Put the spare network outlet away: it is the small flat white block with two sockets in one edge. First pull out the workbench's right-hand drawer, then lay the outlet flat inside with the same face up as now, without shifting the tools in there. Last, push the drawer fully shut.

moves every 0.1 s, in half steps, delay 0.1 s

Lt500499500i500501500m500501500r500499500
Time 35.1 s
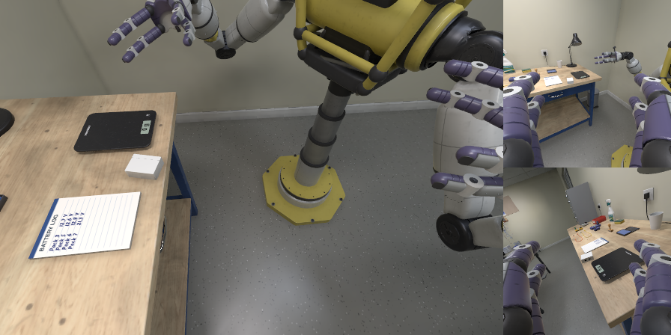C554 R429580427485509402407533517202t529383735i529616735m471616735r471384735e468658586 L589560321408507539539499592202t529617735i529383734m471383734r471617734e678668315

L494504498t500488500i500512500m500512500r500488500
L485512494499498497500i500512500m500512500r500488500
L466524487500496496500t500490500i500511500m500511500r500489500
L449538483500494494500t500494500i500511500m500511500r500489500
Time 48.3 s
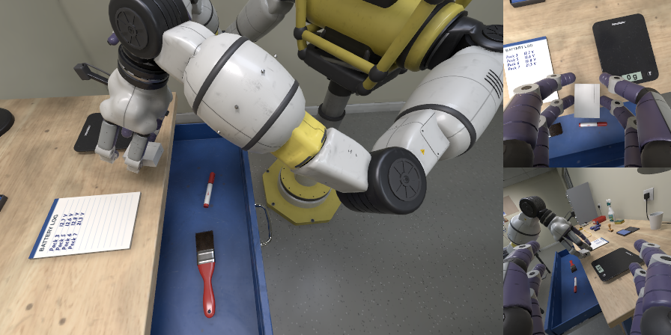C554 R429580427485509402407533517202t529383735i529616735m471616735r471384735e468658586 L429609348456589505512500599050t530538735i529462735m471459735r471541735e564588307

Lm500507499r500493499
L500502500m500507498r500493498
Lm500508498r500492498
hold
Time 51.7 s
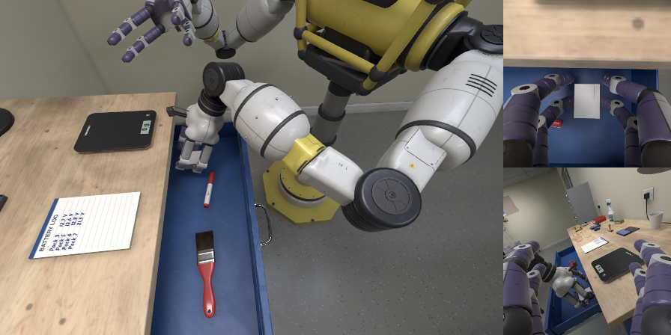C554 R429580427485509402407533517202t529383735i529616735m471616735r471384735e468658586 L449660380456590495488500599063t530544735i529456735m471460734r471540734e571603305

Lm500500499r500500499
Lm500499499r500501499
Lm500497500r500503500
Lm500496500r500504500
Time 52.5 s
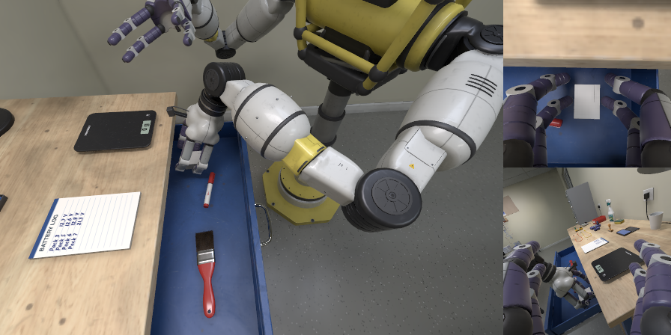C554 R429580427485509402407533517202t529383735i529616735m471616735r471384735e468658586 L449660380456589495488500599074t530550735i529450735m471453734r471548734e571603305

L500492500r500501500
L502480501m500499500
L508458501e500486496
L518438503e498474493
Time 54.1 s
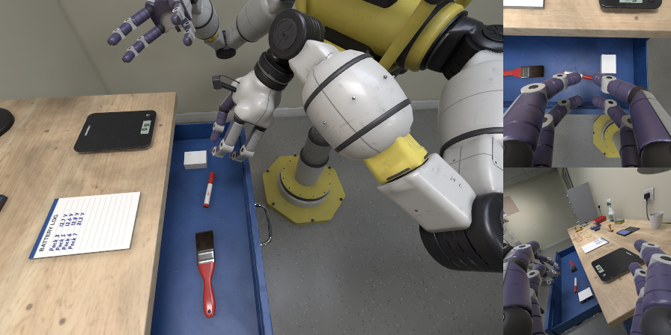C554 R429580427485508401407533517202t529383735i529616735m471616735r471384735e468658586 L486623361453588495489500599023t530522735i529474735m471476735r471525735e599588282

L584512420t500497499i500503499m500504499r500497499
L583514422t500494498i500508497m500509497r500492497
L584516420499500497500t499500500i500502500m500501500r500498500
L584520420t500502501r500500501
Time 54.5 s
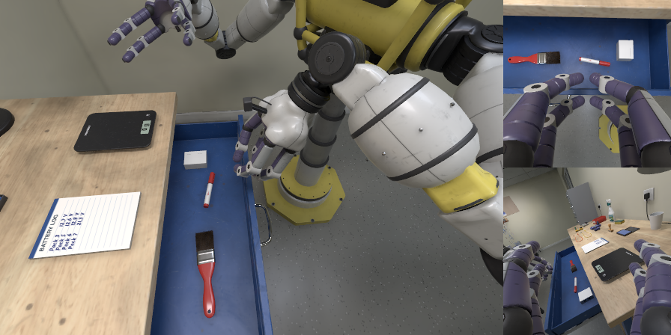C554 R429580427485508401407533517202t529383735i529616735m471616735r471384735e468658586 L503625345453588495489500599011t530517734i529480734m471483734r471519734e623590273

L583520422t500503501m500496501
L580524423501498498500
L573532427
L560542431
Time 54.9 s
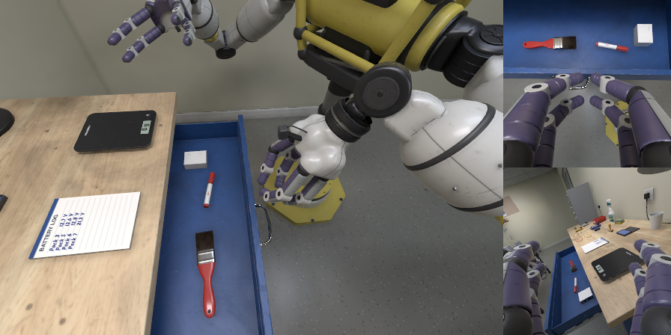C554 R429580427485508401407533517202t529383735i529616735m471616735r471384735e468658586 L521629329453588495489500599013t529519735i529480734m471481734r471519734e652591269

L533554446
L510564463
L489570479
L478568491
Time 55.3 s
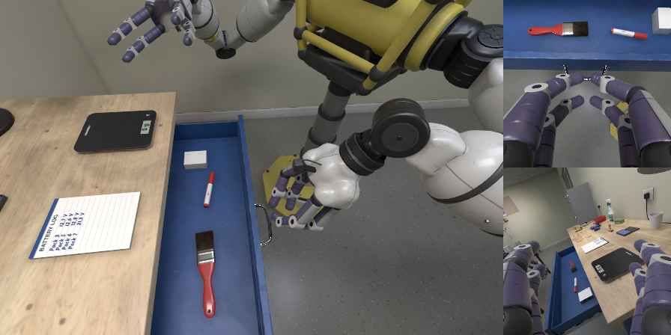C554 R429580427485509402407533517202t529383735i529616735m471616735r471384735e468658586 L529642317453588496489499599013t529519735i529480735m471481734r471519734e671593270

L474560496
L475550499
L475540499
L473532498
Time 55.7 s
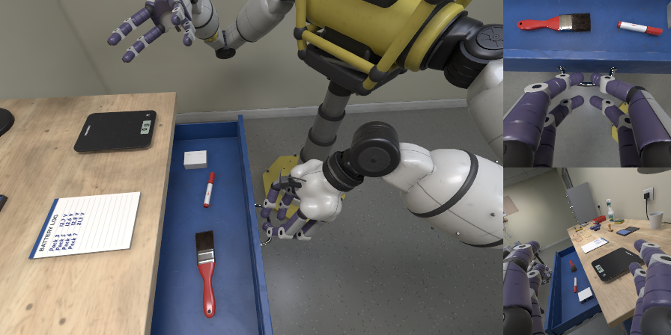C554 R429580427485509402407533517202t529383735i529616735m471616735r471384735e468658586 L524653316454589495489499599013t529519735i529480735m471481734r471519734e668599271

L465522497499500504500
L455512496
L438504494498500506500e453510499
R498502499 L421504494498500506500
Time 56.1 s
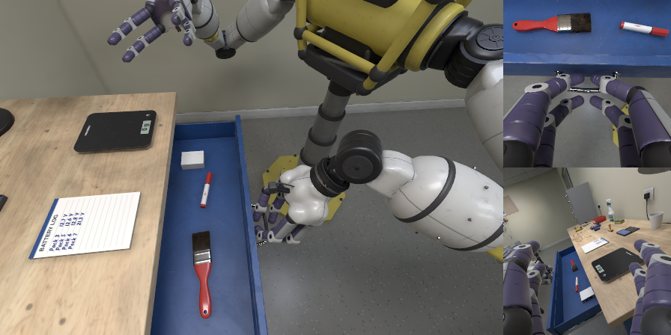C554 R429580427485509402407533517202t529383735i529616735m471616735r471384735e468658586 L518658315453588495489500599012t529519735i529482734m471481734r471519734e663603272

L409504491499500508500
L399502490498500510500i500499501
L397502489498500510500t501501500
L397500491498500510500
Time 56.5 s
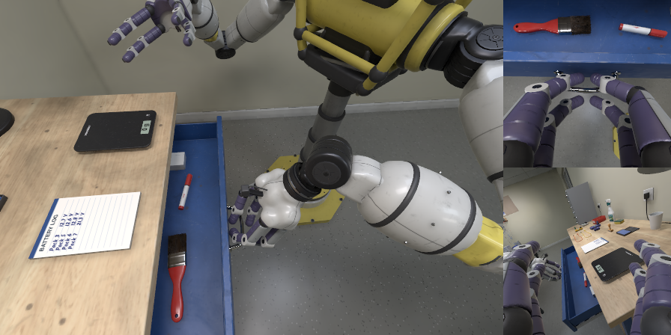C554 R429580427485509402407533517202t529383735i529616735m471616735r471384735e468658586 L500659313449586495489500599012t529519734i529482734m471481734r471519734e650606272

L397500491498498512500
R499500502 L397502491497498514500i500498501
L401502490497500520500i500498501
L405504490496500526500
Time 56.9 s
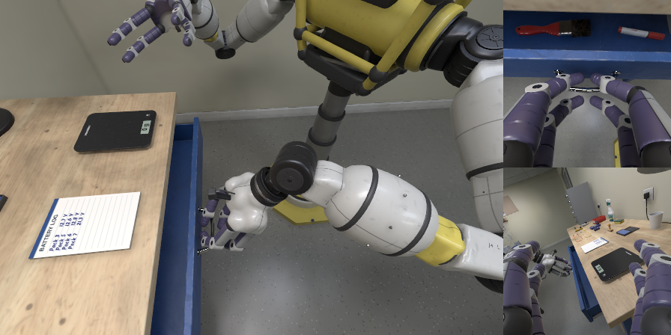C554 R429580427485509402407533517202t529383735i529616735m471616735r471384735e468658586 L477659311443582494489500599012t530519734i529481734m471481734r471519734e635610275

L416504490495500530500t500501501
L426504491495498530500
L440504494497498525500
L451504494497500520500i500499501
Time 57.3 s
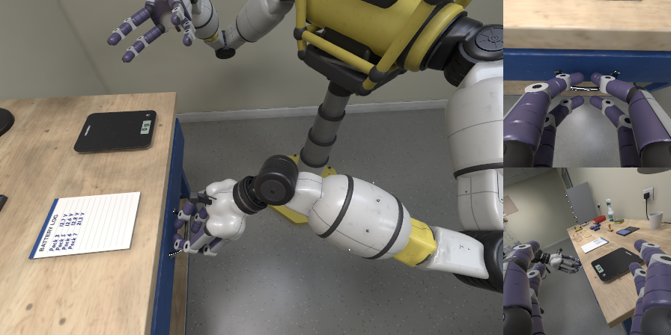C554 R429580427485509402407533517202t529383735i529616735m471616735r471384735e468658586 L459660309430571492489500599014t529520735i529480735m471481734r471519734e629617278

L463504497497500514500
L471502498498498510500
L477502498499498508500
L482502497500500506500
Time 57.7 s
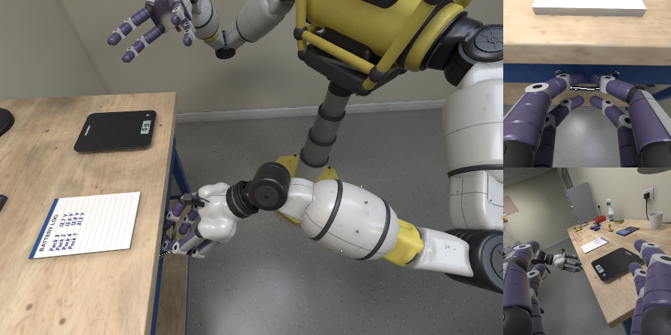C554 R429580427485509402407533517202t529383735i529616735m471616735r471384735e468658586 L452660308424565491489500599013t529520735i529481735m471481734r471519734e627621281

L484502498500500504500
L484502498500500504500t501500500i500499500
L484500498
L484500498500500504500
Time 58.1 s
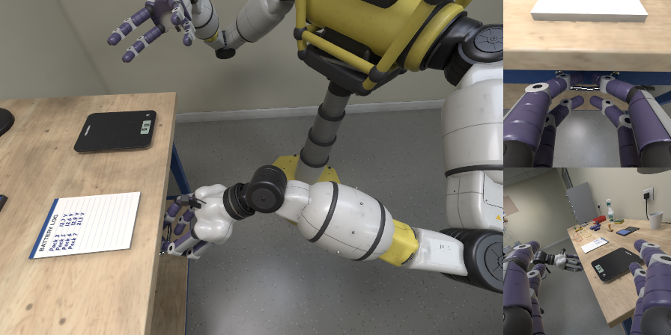C554 R429580427485509402407533517202t529383735i529616735m471616735r471384735e468658586 L448660307422562491489500599013t530520735i529481735m471481734r471519734e626622282

L483498500500498506500
L484498498500498506500
L486500497t499500500
L489498496499500504500
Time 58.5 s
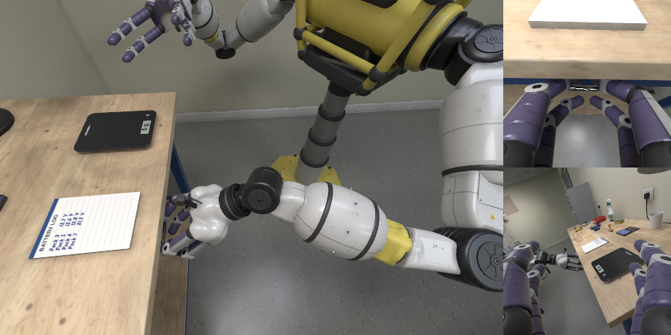C554 R429580427485509402407533517202t529383735i529616735m471616735r471384735e468658586 L445660307420560491489500599014t530520735i529480735m471481734r471519734e624624283

L497494497t500499500
L507488498t500505499i500493500m500494500r500506500e508490495
R500500500 L527478502t501520499i500479500m500482500r500518500
L547472505t500518500m500483500r500518500
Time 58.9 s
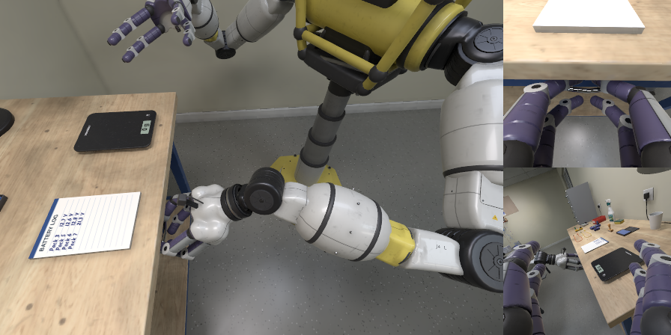C554 R429580427485509402407533517202t529383735i529616735m471616735r471384735e468658586 L445658307419559491489500599021t529523734i529477734m471478734r471522734e625624282

L567470508t500510500i500489500m500488500r500512500
R500500500 L578470508500500500500
L586468509501500503500
L584470508
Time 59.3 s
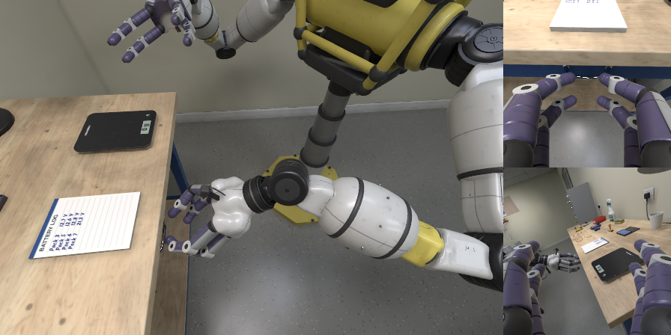C554 R429580427485508401407533517202t529383735i529616735m471616735r471384735e468658586 L460651309419558490488501599051t529538734i529462734m471463734r471537735e636621279

R499500497 L566478506
L541488505501502498500
L520494503
hold
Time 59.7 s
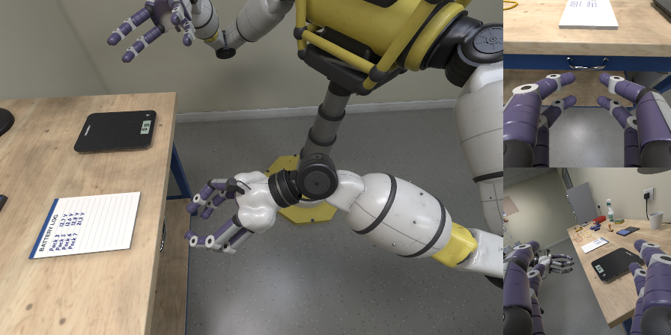C554 R429580427485509402407533517202t529383735i529616735m471616735r471384735e468658586 L472647310418557490488500599051t529538734i529462734m471462734r471537735e649618277

hold
hold
hold
hold
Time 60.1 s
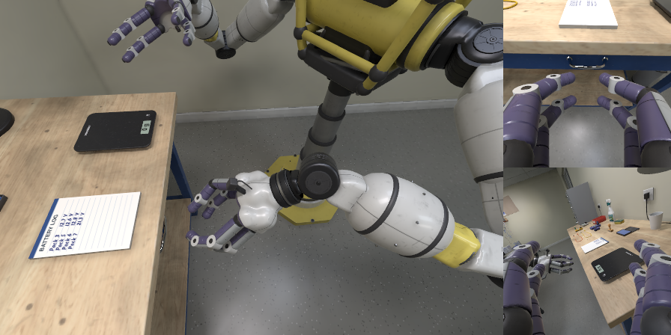C554 R429580427485509402407533517202t529383735i529616735m471616735r471384735e468658586 L472646310419557491489500599051t529538734i529462734m471462734r471537735e650618276

hold
hold
hold
hold
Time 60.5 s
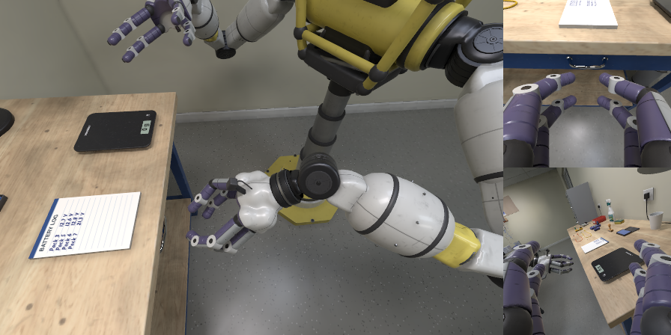C554 R429580427485509402407533517202t529383735i529616735m471616735r471384735e468658586 L472646310419557491489500599051t529538734i529462734m471462734r471537735e650618276

hold
hold
hold
hold
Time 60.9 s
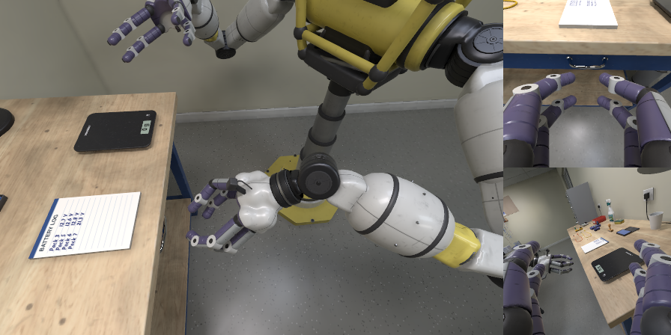C554 R429580427485509402407533517202t529383735i529616735m471616735r471384735e468658586 L472646310419557491489500599051t529538734i529462734m471462734r471537735e650618276

done
